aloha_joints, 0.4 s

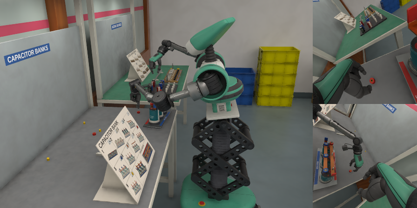R joints 60 81 -26 119 100 -77 -4, 449 -278 282, 2 1 -100, 77 64 2, 17, tips 15 25 124, 15 69 126, 6 44 74, -10 40 66, -21 39 59. L joints 73 2 -64 62 71 -64 -25, 557 -147 64, -1 0 -100, -27 96 0, 21, tips 15 -22 125, 15 -72 126, 6 -43 74, -10 -40 66, -21 -39 60. Torso joints 214. Base. Camera 85 1673 784, 17 -92 -36, -98 -17 -3
[1.278, 0.027, -1.121, 1.082, 1.235, -1.108, -0.436, 0.22, 0.015, -0.022, 0.125, 0.015, -0.072, 0.126, 0.006, -0.043, 0.074, -0.010, -0.040, 0.066, -0.021, -0.039, 0.060, 1.048, 1.417, -0.453, 2.069, 1.745, -1.339, -0.067, 0.17, 0.015, 0.025, 0.124, 0.015, 0.069, 0.126, 0.006, 0.044, 0.074, -0.010, 0.040, 0.066, -0.021, 0.039, 0.059, 0.214, 0.000, 0.000, 0.000]

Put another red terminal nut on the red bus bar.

[1.280, -0.009, -1.121, 1.024, 1.238, -1.091, -0.471, 0.22, 0.015, -0.022, 0.125, 0.015, -0.073, 0.125, 0.006, -0.043, 0.074, -0.010, -0.040, 0.066, -0.021, -0.039, 0.060, 1.047, 1.416, -0.453, 2.066, 1.748, -1.339, -0.074, 0.18, 0.015, 0.024, 0.124, 0.015, 0.068, 0.126, 0.006, 0.044, 0.074, -0.010, 0.040, 0.066, -0.022, 0.040, 0.059, 0.214, 0.000, 0.000, 0.000]
